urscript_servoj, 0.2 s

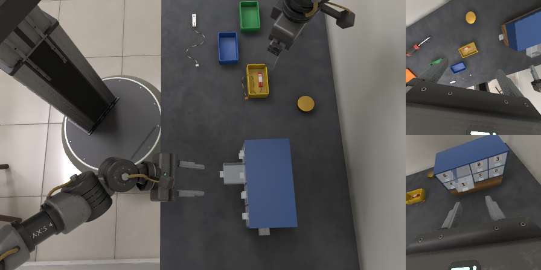R joints 59 28 -112 98 14 -41 77, 561 -50 127, 68 47 -57, 56 -83 -2, 55. L joints 96 35 -100 89 -84 5 144, 564 288 308, 0 0 -100, 0 -100 0, 110. Torso joints 901. Camera 644 -117 961, -16 20 -97, 82 57 -2
servoj([1.0285, 0.4863, -1.9584, 1.7052, 0.2446, -0.7164, 1.3501]) # right
rq_move(128) # right
servoj([1.6795, 0.6095, -1.7456, 1.5587, -1.4598, 0.0907, 2.5176]) # left
rq_move(0) # left
set_torso([0.901])

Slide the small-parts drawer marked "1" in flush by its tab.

servoj([0.9977, 0.4542, -1.9804, 1.6239, 0.3573, -0.6276, 1.2595]) # right
